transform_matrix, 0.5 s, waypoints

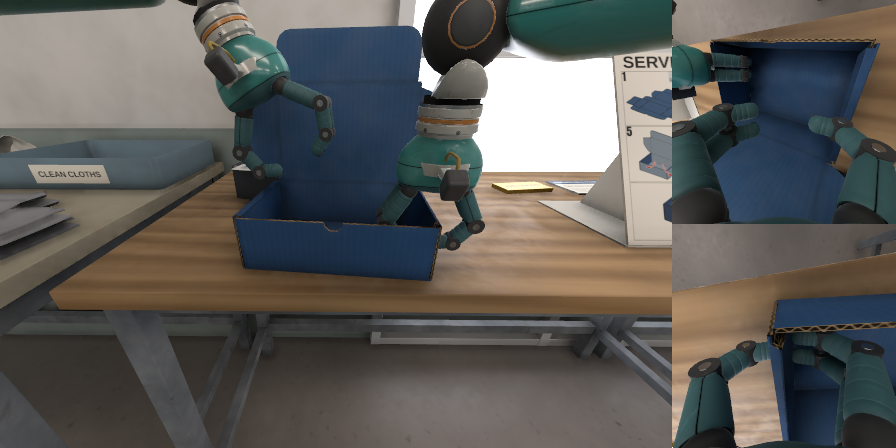R 481 -120 20, 6 0 -100, 13 99 0, 11, tips 0 -13 127, 12 15 131, -12 15 131. L 535 41 122, -7 -46 -88, 11 88 -47, 50, tips 0 34 132, 12 -33 133, -12 -33 133. Base. Head -1 26. Camera 192 -2 199, 90 -1 -44, -2 -100 0
right matrix: -0.990 0.127 0.056 0.481 0.127 0.992 -0.002 -0.120 -0.055 0.005 -0.998 0.020; gripper: 0.011; thumb: 0.000 -0.013 0.127; index: 0.012 0.015 0.131; middle: -0.012 0.015 0.131
left matrix: -0.991 0.109 -0.073 0.535 0.130 0.878 -0.461 0.041 0.013 -0.466 -0.884 0.122; gripper: 0.050; thumb: 0.000 0.034 0.132; index: 0.012 -0.033 0.133; middle: -0.012 -0.033 0.133
base: 0.000 0.000 0.000
head: -0.017 0.452

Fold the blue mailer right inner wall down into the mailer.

right matrix: -0.990 0.127 0.055 0.481 0.127 0.992 -0.002 -0.120 -0.055 0.005 -0.998 0.019; gripper: 0.000; thumb: 0.000 -0.003 0.123; index: 0.012 0.003 0.124; middle: -0.012 0.003 0.124
left matrix: -0.997 0.046 -0.061 0.551 0.076 0.548 -0.833 -0.022 -0.005 -0.835 -0.550 0.155; gripper: 0.065; thumb: 0.000 0.042 0.141; index: 0.012 -0.040 0.142; middle: -0.012 -0.040 0.142
